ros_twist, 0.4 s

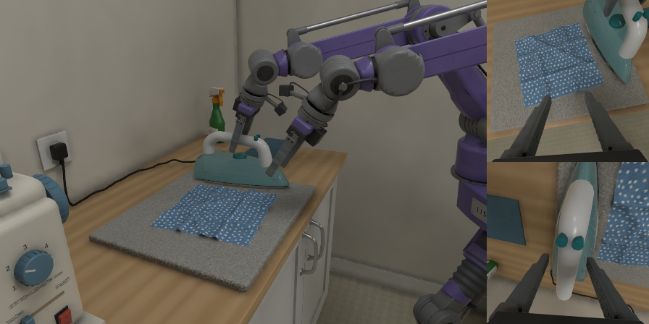R 611 -407 136, 18 -35 -92, 68 72 -14, 62. L 594 -165 152, 35 -38 -86, -78 -63 -3, 55. Camera 900 514 457, -29 -88 -37, -95 32 -2

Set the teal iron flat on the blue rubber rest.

right_twist: {linear: {x: 0.000, y: 0.000, z: -0.001}, angular: {x: 0.00, y: 0.00, z: 0.00}}
right_gripper: {position: 0.007}
left_twist: {linear: {x: 0.000, y: 0.000, z: 0.000}, angular: {x: 0.00, y: 0.00, z: 0.00}}
left_gripper: {position: 0.055}
